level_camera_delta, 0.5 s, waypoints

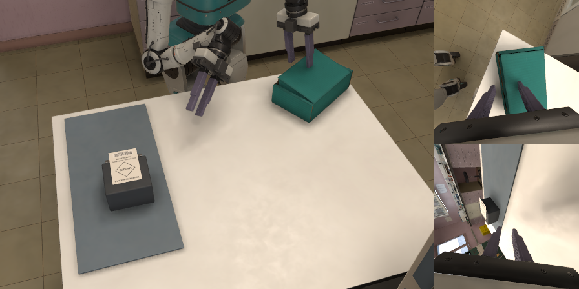R -66 920 1005, -36 54 -76, 60 76 25, 30. L 272 930 1254, 17 97 -15, 72 -23 -65, 62. Base. Camera 1030, 0 73 68, 100 0 0

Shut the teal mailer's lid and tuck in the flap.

R389507434507514547500 L498502501512495517495 B500500500
